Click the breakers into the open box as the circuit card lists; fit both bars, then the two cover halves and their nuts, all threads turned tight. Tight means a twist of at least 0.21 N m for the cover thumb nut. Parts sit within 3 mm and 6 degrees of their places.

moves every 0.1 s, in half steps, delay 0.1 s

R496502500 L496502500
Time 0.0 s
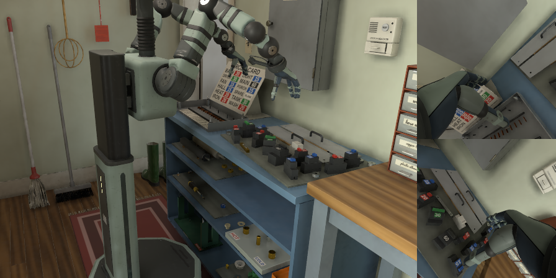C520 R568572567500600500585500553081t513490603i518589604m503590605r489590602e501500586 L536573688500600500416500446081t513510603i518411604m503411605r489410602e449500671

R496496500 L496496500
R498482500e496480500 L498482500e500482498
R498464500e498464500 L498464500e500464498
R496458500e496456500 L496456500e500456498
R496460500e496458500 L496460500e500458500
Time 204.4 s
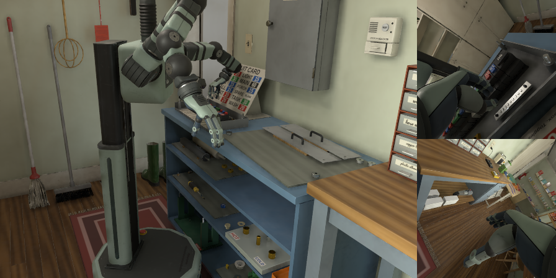C520 R499581476500600500570500428081t513490603i518589604m503590605r489590602e486496545 L510616765498600493591505542015t512475604i520448605m506447605r492466554e506549719

L498482498
hold
hold
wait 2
Lt500504501i500494502m500498501r500500501
Lt500515502i500483503m500489502r500502512
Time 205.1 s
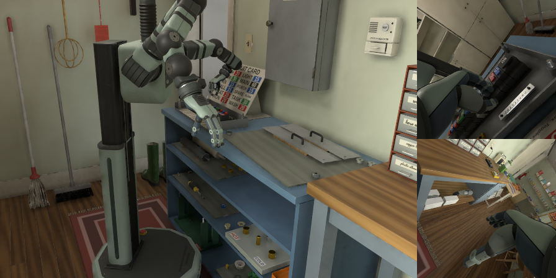C520 R499581476500600500570500428081t513490603i518589604m503590605r489590602e486496545 L510613765498600493590505542014t513474604i520448605m506447605r492466555e507547719

Lt500527501i499474502m499479503r499491534
Lt500531498i498470497m498470500r497461546
Lt500524497i498479496r498445535
Lm498482497r499457515
Lm499491498r500474500
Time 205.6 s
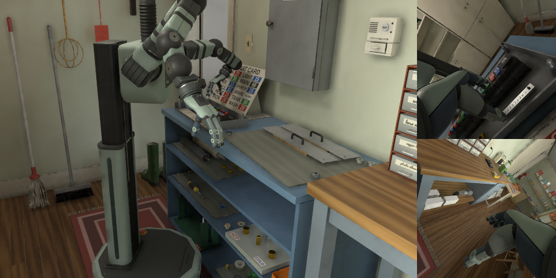C520 R499581476500600500570500428081t513490603i518589604m503590605r489590602e486496545 L510613765498600493590505542075t512505605i518416606m504419607r490437602e507547719

Lr500489498
hold
L500500496500502500500t500499500i500501500m500502500r500500499
L507494485500512500500t500495501i500504500m500506500r500506500
L516488471500524500500t500492501i500507500m500509500r500509500
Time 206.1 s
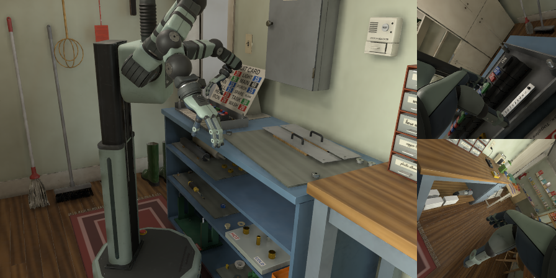C520 R499580476500600500570500428081t513490603i518589604m503590605r489590602e486496545 L511613764498600493591505541081t513510603i518416606m503411605r489411602e508546718

L528488448500540500500t500490501i500507499m500511500r500511500
L541492429500556500500t500489500m500511500r500511500
L548498416500568500500t500489500i500505499m500511500r500511500
L549502410500572502500t500489500i500507500m500511500r500511500
L549504412500574500500t500489500i500510500m500511500r500511500
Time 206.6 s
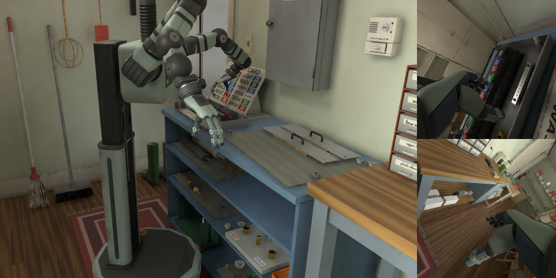C520 R499581476500600500570500428081t513490603i518589604m503590605r489590602e486496545 L521611747495600495600505493056t513495604i518426605m503427605r489428602e512529705

L549506414500574500500t500489500i500511500m500510500r500507500
L549508414500574500500t500496500i500505500m500505500r500505500
L550508416498572500500t500497500i500505500m500504500r500504500
L553508414498572500500t500501500i500501500m500501500
L553508412500572500500t500496500i500503500m500501500
